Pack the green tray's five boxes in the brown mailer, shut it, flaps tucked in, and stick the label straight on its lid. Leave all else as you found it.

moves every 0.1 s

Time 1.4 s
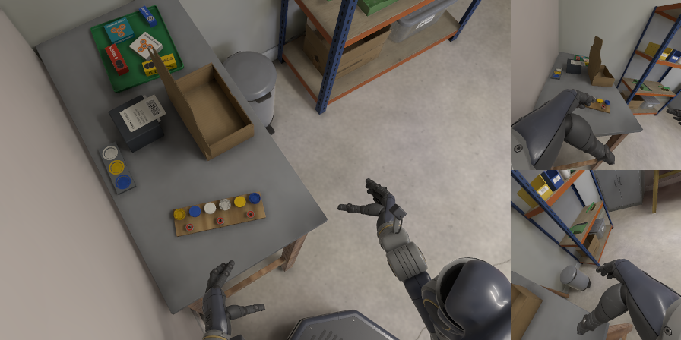C569 R564772336430550551570530565096t515488623i521606624m504606625r487607622l472604602e617777234 L494761277560562550561504421096t515512623i521394624m504394625r487393622l472396602e521786195

R501500499 L501499499
R499501502501496497500 L503499498
R497502508502490492500 L507499497
R496503511503487489500 L510500496
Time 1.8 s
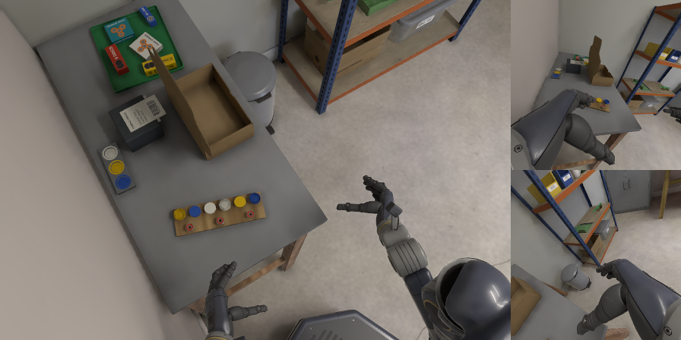C569 R563773338430555546565523572096t515488623i521606624m504606625r487607622l472604602e616778236 L496761277560562550561504421096t515512623i521394624m504394625r487393622l472396602e522786194

R496504512503486488500 L511500496
R495503511503485488500 L511500496
R495503511503485489500 L510499496
R495503511503486489500 L510499495
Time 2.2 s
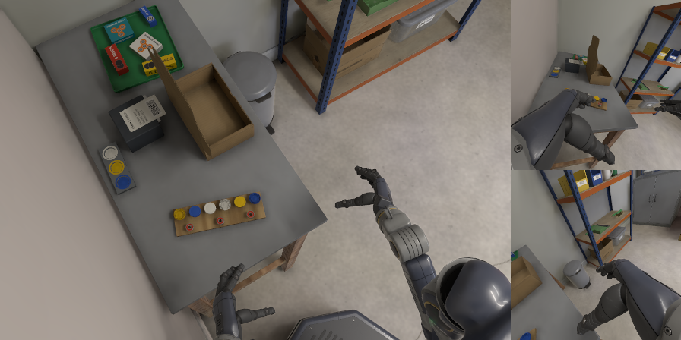C569 R561775342431564534552511585096t515488623i521606624m504606625r487607622l472604602e612782243 L500761276560562550562504421096t515512623i521394624m504394625r487393622l472396602e524787192

R495504511503486488500 L510500495
R495504511503485488500 L508500497
R494503511503485488500
R494503511504486488500
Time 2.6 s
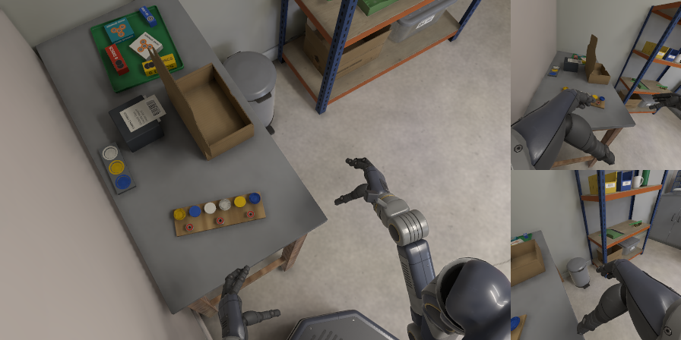C569 R558777347437574523533499594096t515488623i521606624m504606625r487607622l472604602e606786251 L503761275560562550562504421096t515512623i521394624m504394625r487393622l472396602e526788191

R494504511504486488500
R495504511503486488500
R495503511503486488500
R494503510503485488500
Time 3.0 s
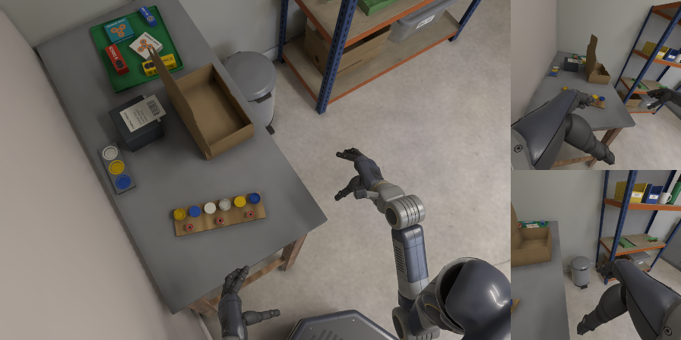C569 R556779352447584514511490599096t515488623i521606624m504606625r487607622l472604602e598788260 L503761275560562550561504421096t515512623i521394624m504394625r487393622l472396602e526788191

R494504510503485488500
R494504510503486489500
R494504510503486489500
R494504511503486488500
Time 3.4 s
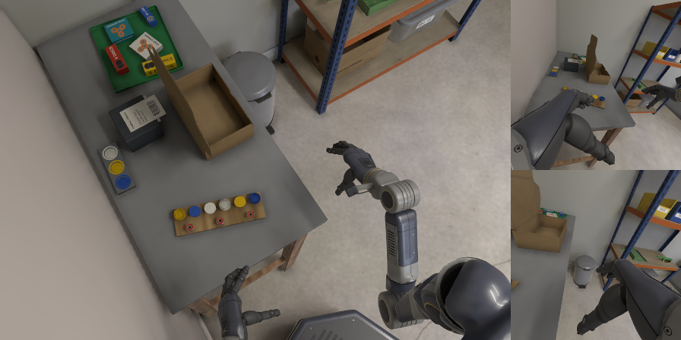C569 R553782357462592507483485597096t515488623i521606624m504606625r487607622l472604602e590789269 L503761275560562550561504421096t515512623i521394624m504394625r487393622l472396602e526788191

R494503510504485488500
R494503510504485488500
R493504510503486488500
R493504510503486488500
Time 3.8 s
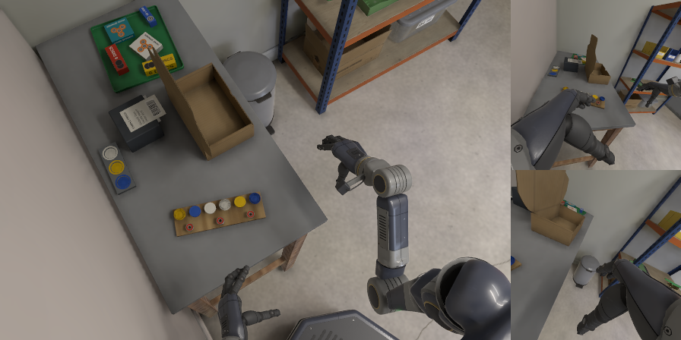C569 R551784362476597506462485591096t515488623i521606624m504606625r487607622l472604602e584788277 L503761275560562550561504421096t515512623i521394624m504394625r487393622l472396602e526788191

R494504510503486489500
R494504509503486489500
R493504509503485489500
R493504509504485488500
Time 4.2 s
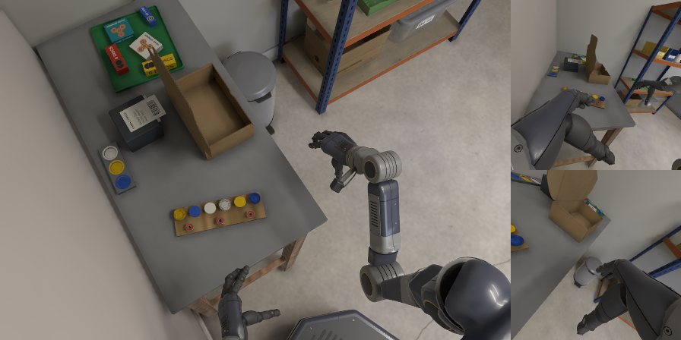C569 R548786366492599507440490580096t515488623i521606624m504606625r487607622l472604602e580785284 L503761275560562550561504421096t515512623i521394624m504394625r487393622l472396602e526788191

R494504509504486488500
R494504509503486489500
R493504509503486489500
R495503507503490491500
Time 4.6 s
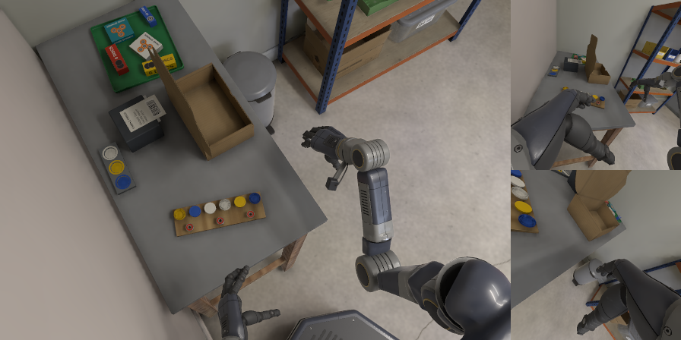C569 R545789371509599513422499563096t515488623i521606624m504606625r487607622l472604602e577783290 L503761275560562550561504421096t515512623i521394624m504394625r487393622l472396602e526788191

R498501502501495496500
hold
hold
R501499499
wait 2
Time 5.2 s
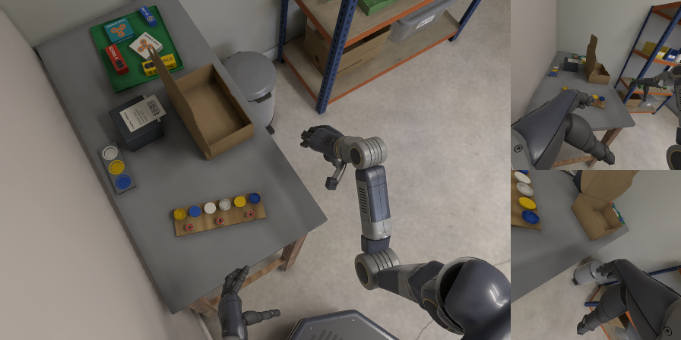C569 R545789372511599513421500561096t515488623i521606624m504606625r487607622l472604602e577783292 L503761275560562550561504421096t515512623i521394624m504394625r487393622l472396602e526788191

L501499498
R501499498
hold
hold
R500499499
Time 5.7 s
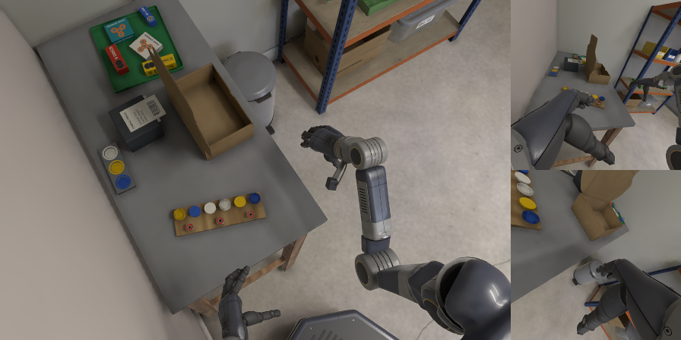C569 R545789372511599513421500561096t515488623i521606624m504606625r487607622l472604602e577783291 L503761274560562550561504421096t515512623i521394624m504394625r487393622l472396602e526788190

R500497499 L500497499
R500491499e499492500 L500492499e500492500
R500483499e499484499 L500485499e501484499
R500477499e499479500 L501478498e500479500
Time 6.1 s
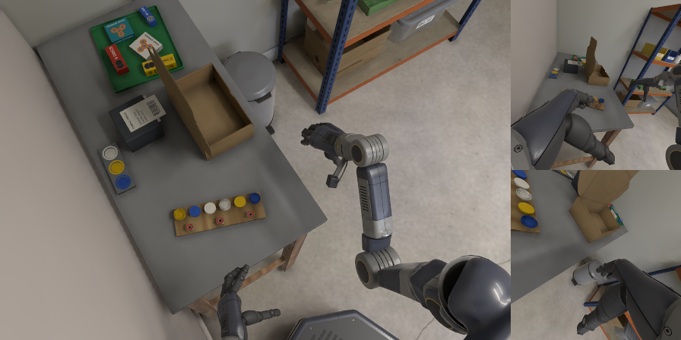C569 R545785372511599513421500561096t515488623i521606624m504606625r487607622l472604602e577779292 L503757275560562550561504421096t515512623i521394624m504394625r487393622l472396602e526784191

R501473499e499478502 L501473498e497478504
R501474499e499478502 L500474499e497478503
R500477499e499479500 L500477499e498479501
R500479499e500480499 L500480499e500480500
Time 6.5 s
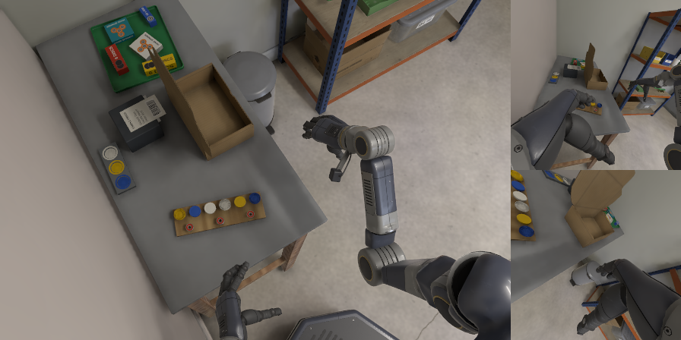C569 R545773372511599513421500561096t515488623i521606624m504606625r487607622l472604602e576769292 L503745274560562550561504421096t515512623i521394624m504394625r487393622l472396602e525774192

R500479499e500480500 L501480499e500480500
R501479499e500480500 L501480499e500480500
R501480499e500480499 L500480499e500480500
R500480499e500480499 L500480499e501480500
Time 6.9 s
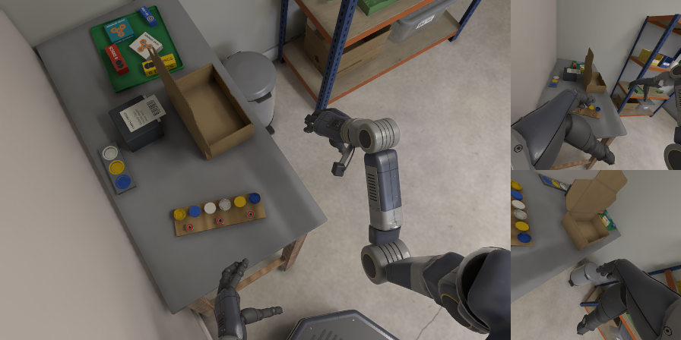C569 R545764372511599513421500561096t515488623i521606624m504606625r487607622l472604602e576760292 L503736274560562550561504421096t515512623i521394624m504394625r487393622l472396602e525766192

R500484499e501481497 L501484498e503480497
R500490499e502487496 L501491498e504486496
hold
hold
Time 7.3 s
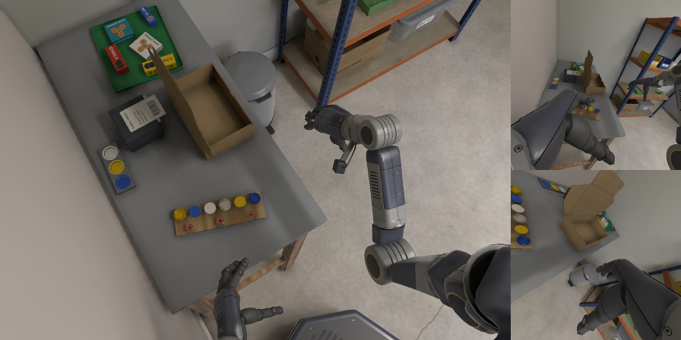C569 R545761372511599514421500561096t515488623i521606624m504606625r487607622l472604602e577755291 L503733274560562550561504421096t515512623i521394624m504394625r487393622l472396602e527760190

hold
hold
hold
R501499498 B500498501
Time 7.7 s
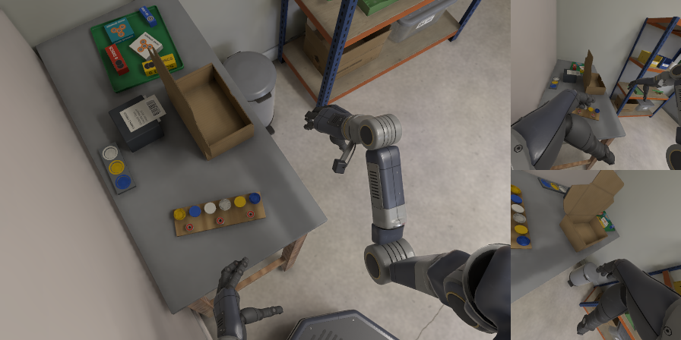C569 R545761372511599513421500561096t515488623i521606624m504606625r487607622l472604602e577755291 L503733274560562550561504421096t515512623i521394624m504394625r487393622l472396602e527760190

B499493502
B499486505
R502500501 B498478508
B497470511
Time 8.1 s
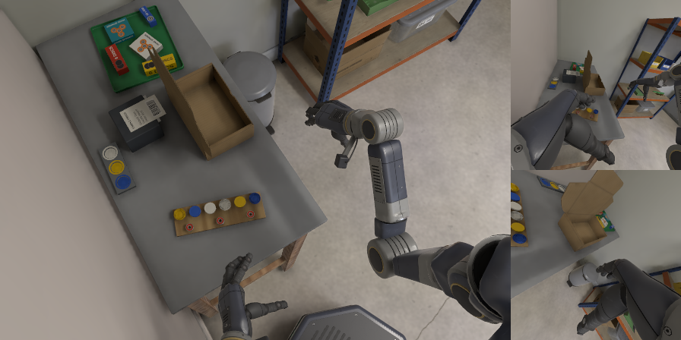C569 R546761375511598514420500560096t515488623i521606624m504606625r487607622l472604602e579755296 L505733277559562551563504422096t515512623i521394624m504394625r487393622l472396602e530760194

B497463513
B497457515
B496451517
B495447518
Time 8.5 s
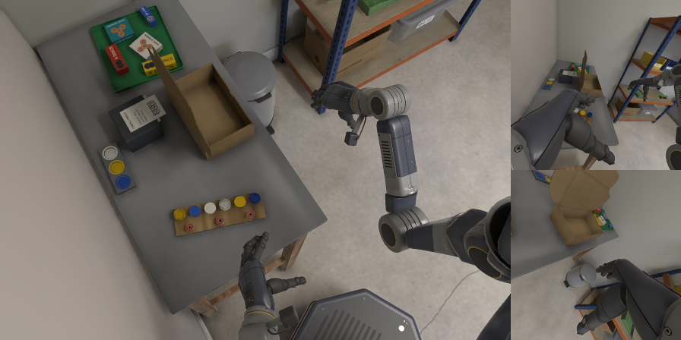C569 R551761390510598514417500555096t515488623i521606624m504606625r487607622l472604602e587755310 L516733290557562554567504426096t515512623i521394624m504394625r487393622l472396602e543760206

B496443520
B496440521
B495437522
B495436522
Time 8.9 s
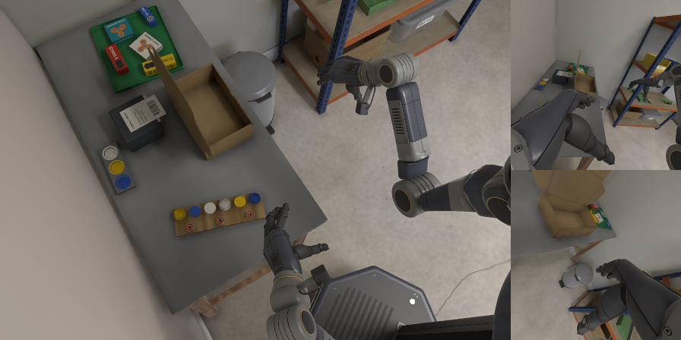C569 R556761409509599515413500550096t515488623i521606624m504606625r487607622l472604602e597755331 L527733307553562558571504430096t515512623i521394624m504394625r487393622l472396602e560760225

B495435523
B495436523
B495438522
B496440521
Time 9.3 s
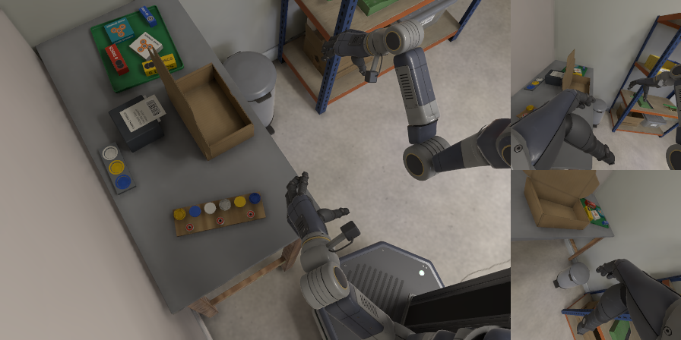C569 R560761427508599515410500544096t515488623i521606624m504606625r487607622l472604602e606755354 L537733324549562561575504435096t515512623i521394624m504394625r487393622l472396602e576760246

B496443520
B496447519
B496452517
B496458515
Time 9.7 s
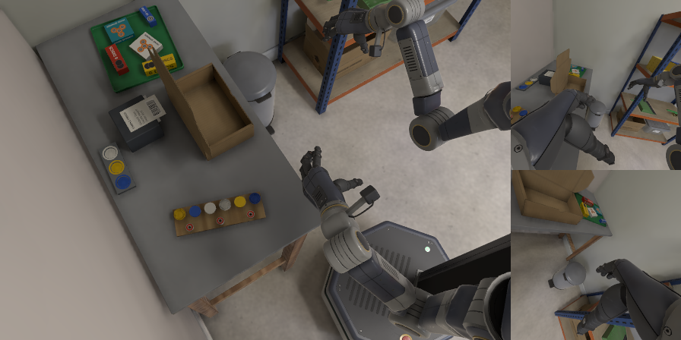C569 R562761446507599515408500539096t515488623i521606624m504606625r487607622l472604602e612755374 L546733342545562564580504440096t515512623i521394624m504394625r487393622l472396602e589760264

B497464512
B498471510
B498478508
B498486505
